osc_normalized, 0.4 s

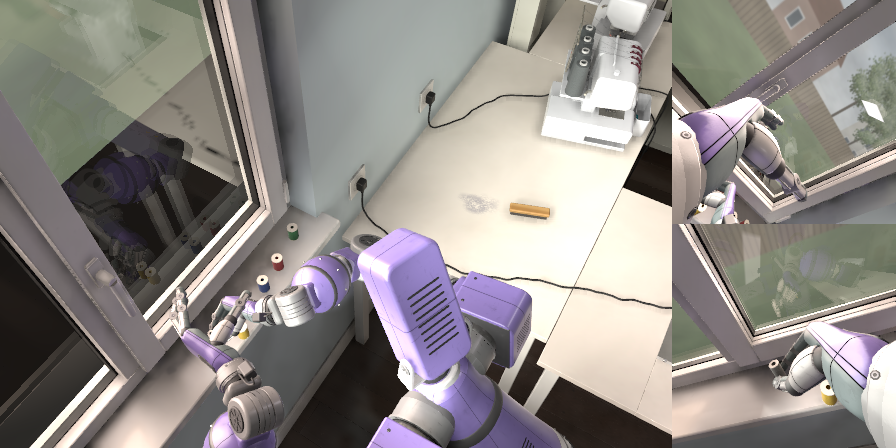R 568 149 309, 27 70 -66, 93 -37 0, 4, tips 16 33 124, 16 58 126, 7 45 63, -10 43 56. L 470 178 622, 48 -88 2, -88 -47 4, 96, tips 15 12 123, 21 -106 124, 4 -106 125, -13 -107 122. Camera -36 487 1557, 35 -47 -81, -84 -54 -4

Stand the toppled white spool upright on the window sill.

[0.126, 0.482, -0.183, 0.148, -0.066, -0.048, 1.00, 0.000, 0.000, 0.000, 0.000, 0.000, 0.000, 0.000, 0.000, 0.000, 0.000, 0.000, 0.000, 0.000, 0.000, 0.000, 0.000, 0.000, 0.000, -1.00, 0.000, 0.000, 0.000, 0.000, 0.000, 0.000, 0.000, 0.000, 0.000, 0.000, 0.000, 0.000]
